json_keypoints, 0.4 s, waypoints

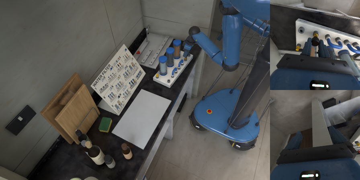R 355 -82 868, 27 13 -95, -43 90 0, 94. L 332 275 870, 17 11 -98, -54 84 0, 27. Base. Camera -616 1003 1988, 59 -17 -79, -43 -89 -13
{"right": {"points": [322.9, -97.9, 982.4, 380.0, -133.7, 867.9, 330.4, -31.0, 867.8]}, "left": {"points": [311.1, 261.5, 987.6, 319.1, 294.6, 870.2, 344.4, 255.5, 870.1]}, "base": [0.0, 0.0, 0.000]}

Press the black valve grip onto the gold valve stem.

{"right": {"points": [323.0, -97.9, 982.4, 380.1, -133.8, 867.9, 330.5, -31.1, 867.8]}, "left": {"points": [310.9, 261.8, 978.6, 326.5, 283.9, 861.3, 337.5, 266.8, 861.3]}, "base": [0.0, -0.1, 0.000]}
